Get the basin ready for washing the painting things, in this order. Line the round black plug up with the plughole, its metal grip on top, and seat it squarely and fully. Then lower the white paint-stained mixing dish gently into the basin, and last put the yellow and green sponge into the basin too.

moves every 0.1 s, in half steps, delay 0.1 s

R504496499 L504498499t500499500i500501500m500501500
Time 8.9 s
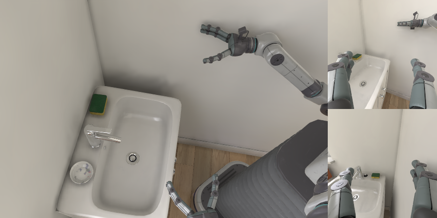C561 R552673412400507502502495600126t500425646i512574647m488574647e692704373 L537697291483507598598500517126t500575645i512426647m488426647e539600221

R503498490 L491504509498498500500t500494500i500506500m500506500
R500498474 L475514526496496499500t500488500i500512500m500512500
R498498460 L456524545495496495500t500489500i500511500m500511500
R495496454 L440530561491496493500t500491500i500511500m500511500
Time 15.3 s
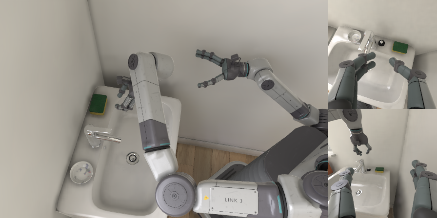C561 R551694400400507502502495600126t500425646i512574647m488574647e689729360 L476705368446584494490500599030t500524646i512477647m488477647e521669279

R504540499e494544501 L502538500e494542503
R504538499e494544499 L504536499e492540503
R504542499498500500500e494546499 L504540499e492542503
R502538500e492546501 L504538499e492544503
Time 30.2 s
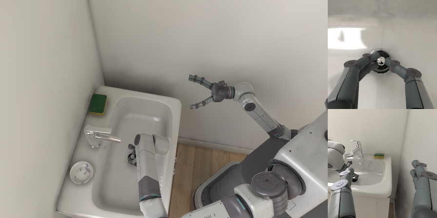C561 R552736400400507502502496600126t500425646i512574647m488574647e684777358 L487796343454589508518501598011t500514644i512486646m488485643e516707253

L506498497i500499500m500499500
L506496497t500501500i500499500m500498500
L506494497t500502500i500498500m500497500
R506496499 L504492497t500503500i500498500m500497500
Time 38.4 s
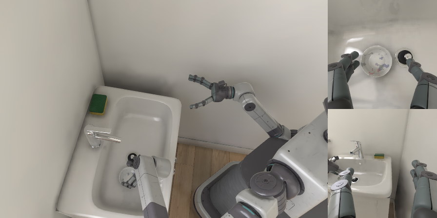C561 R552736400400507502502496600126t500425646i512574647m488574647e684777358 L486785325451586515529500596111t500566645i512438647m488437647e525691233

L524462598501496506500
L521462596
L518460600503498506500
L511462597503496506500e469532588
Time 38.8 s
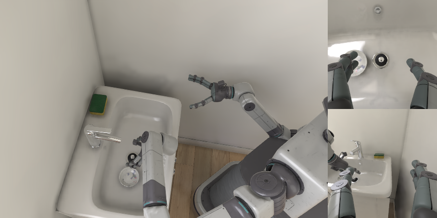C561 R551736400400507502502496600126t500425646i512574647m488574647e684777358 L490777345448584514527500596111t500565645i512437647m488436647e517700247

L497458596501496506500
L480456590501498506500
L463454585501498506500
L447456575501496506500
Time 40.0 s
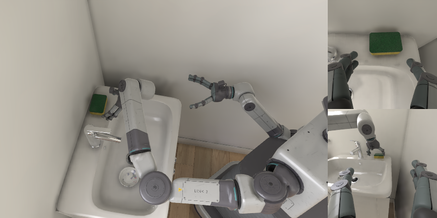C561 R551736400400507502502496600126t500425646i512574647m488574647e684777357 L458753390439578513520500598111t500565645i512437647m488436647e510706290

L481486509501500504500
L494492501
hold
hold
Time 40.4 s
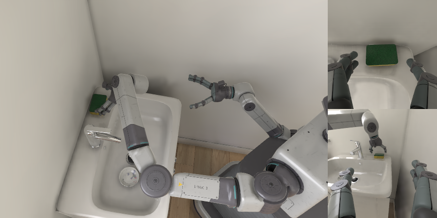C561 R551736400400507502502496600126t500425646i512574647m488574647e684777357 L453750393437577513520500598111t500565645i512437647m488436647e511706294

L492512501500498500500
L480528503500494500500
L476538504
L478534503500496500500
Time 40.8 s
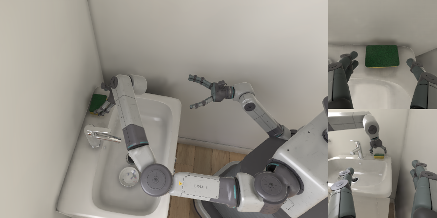C561 R551736400400507502502496600126t500425646i512574647m488574647e684777357 L450753394437577511518500598111t500565645i512437647m488436647e511707295

L484528501
L492524501t500496500i500502500m500503500
L496514501t500494500i500504500m500505500
L500506500i500504500m500505500
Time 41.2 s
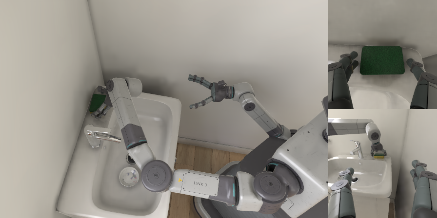C561 R551736400400507502502496600126t500425646i512574647m488574647e684777357 L447760394437577510516500599111t500565645i512437647m488436647e512709298

Li500504500m500505500
Lt500498500i500504500m500504500
Lt500498500
Lt500493500i500508500m500507500
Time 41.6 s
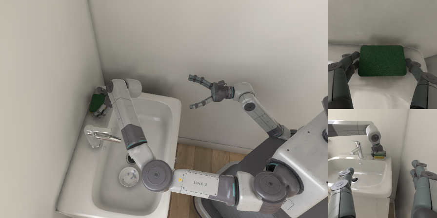C561 R551736400400507502502496600126t500425646i512574647m488574647e684777357 L446762394437577510516500599100t500559645i512442647m488442647e512709298

Lt500490500i500510500m500505500
Li500505500m500505500
Lt500499500i500505500m500505500
Lt500499500m500505500
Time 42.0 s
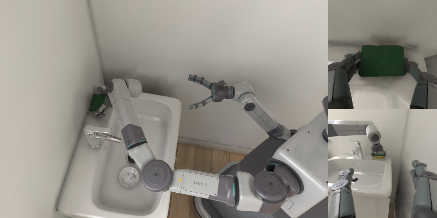C561 R551736400400507502502496600126t500425646i512574647m488574647e684777357 L446762394437577510516500599087t500552645i512449647m488447646e512709298

Lt500498500m500505500
Lt500495500
Lt500497500i500502500m500502500
Lt500493501i500506500m500506500
Lt500489500i500509500m500509500
Lt500487500i500510500m500510500
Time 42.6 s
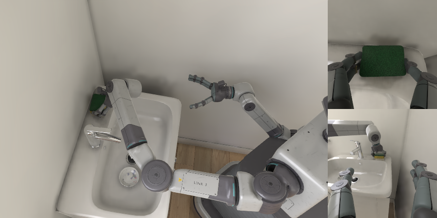C561 R551736400400507502502496600126t500425646i512574647m488574647e684777357 L446762394437577510516500599084t500552645i512451647m488451646e512709298

Lt500488500i500510500m500510500
hold
Lt500494500i500506500m500506500
Lt500496500m500504500
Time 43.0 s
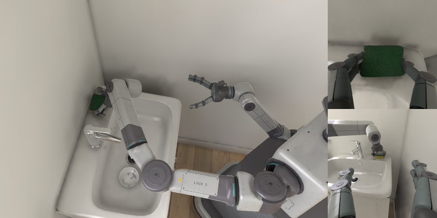C561 R551736400400507502502496600126t500425646i512574647m488574647e684777357 L446762394437577510516500599071t500545646i512457647m488457647e512709298

L506486499t500497500i500504500
L510470498t500497500i500503500m500503500
L532462495500508500500t500498500m500502500
L563470490500518500500
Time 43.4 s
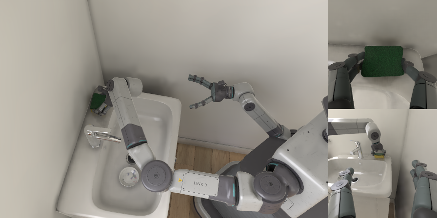C561 R551736400400507502502496600126t500425646i512574647m488574647e684777357 L447758394437577511517500599073t500546646i512456647m488456647e512708298

L591484486500526500500i500502500e493492440
L602496482500530500500t500497500
L599512472500532500500m500502500
L585536460500532500500t500497500
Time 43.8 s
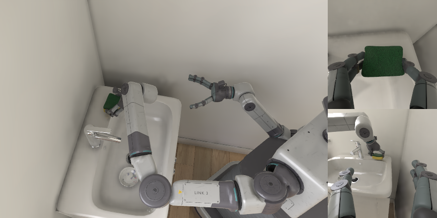C561 R551736400400507502502496600126t500425646i512574647m488574647e684777357 L466756391440576523535500594075t500548646i512456647m488456647e510707286

L569558449500532500500
L552570443500532500500
L544576442500532498500
L539578441500530498500
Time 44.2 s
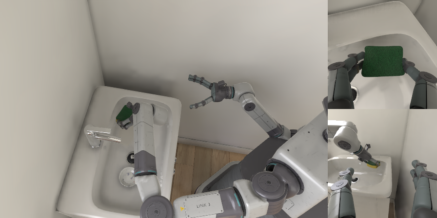C561 R551736400400507502502496600126t500425646i512574647m488574647e684777358 L479769381446576536556500583076t500549646i512456647m488455647e511707269

L538578445500528500500
L533572454500526500500
L525566466500520500500
L511556482
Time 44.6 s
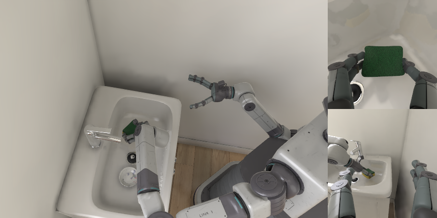C561 R551736400400507502502496600126t500425646i512574647m488574647e684777358 L486786371455577546571500570076t500549646i512456647m488455647e514707257

L505548495t500497500
L504534501
L502518500
L502506498
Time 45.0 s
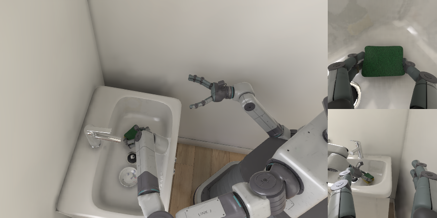C561 R551736400400507502502496600126t500425646i512574647m488574647e684777358 L487795370456576547573500569077t500549645i512456647m488455647e515709257

hold
hold
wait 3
L500496502
hold
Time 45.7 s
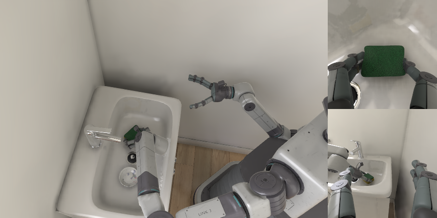C561 R551736400400507502502496600126t500425646i512574647m488574647e684777358 L487796369456576547573500569077t500549645i512456647m488455647e515710257

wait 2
L504498499t500498500i500501500m500501500
Lt500505501i500493501m500493501
L504496499t500512500i500485500m500485500
L504492499t500514500i500484500m500484500
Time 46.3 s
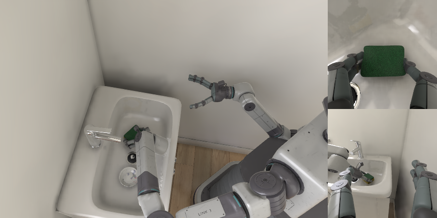C561 R551736400400507502502496600126t500425646i512574647m488574647e684777358 L487796370456576547573500569082t500552646i512453647m488452647e515710257

L502490500t500511499i500488499
L502486500t500505499i500494499m500495499
L504468497t500501500
L508446499t500499501i500501500m500500499
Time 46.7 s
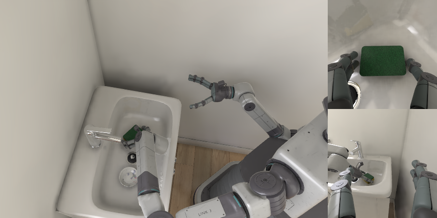C561 R551736400400507502502496600126t500425646i512574647m488574647e684777358 L487795370456576547573500569111t500565645i512437647m488437647e515709257

L524424496500504500500t500504500i500495500m500495500
L542410495500508500500t500507501i500490500m500489500
L555408491500512500500t500509500
L563414490500514500500i500495500
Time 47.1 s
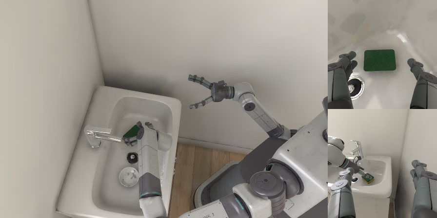C561 R551736400400507502502496600126t500425646i512574647m488574647e684777358 L492781369457576548575500567121t500569646i512431647m488431646e516704252

L567414489500514500500
L569416489500512500500
L571416491500512500500
L569420491498514500500
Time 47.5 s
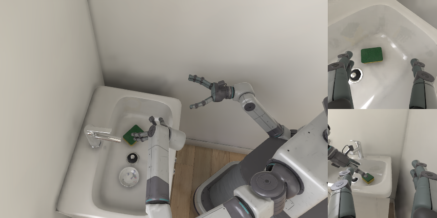C561 R551736400400507502502496600126t500425646i512574647m488574647e684777358 L505763367462576552581500559126t500575646i512426647m488426646e518698245

L567420491500514500500
L563426490500512500500
L551440492500510500500
L536460494
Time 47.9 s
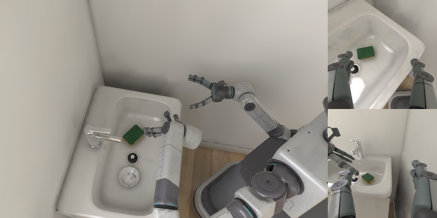C561 R551736400400507502502496600126t500425646i512574647m488574647e684777358 L519747365466576555586500552126t500575646i512426647m488426646e520694241

L520478497500504498500
hold
L502496502500500500500
hold
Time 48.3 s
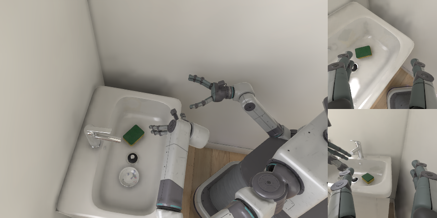C561 R551736400400507502502496600126t500425646i512574647m488574647e684777358 L524742364469577556587500549126t500575646i512426647m488426646e521693240

hold
hold
hold
hold
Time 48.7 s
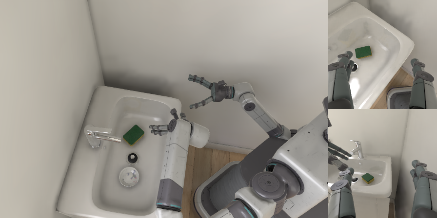C561 R551736400400507502502496600126t500425646i512574647m488574647e684777358 L524742364469577556587500549126t500575646i512426647m488426646e520693240

hold
hold
hold
hold
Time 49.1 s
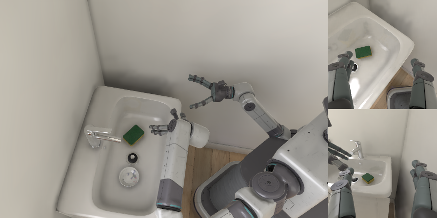C561 R551736400400507502502496600126t500425646i512574647m488574647e684777358 L524742364469577556587500549126t500575646i512426647m488426646e520693240

hold
hold
hold
hold
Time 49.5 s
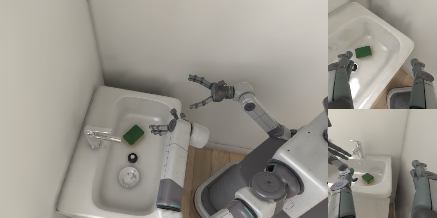C561 R551736400400507502502496600126t500425646i512574647m488574647e684777358 L524742364469577556587500549126t500575646i512426647m488426646e520693240

done
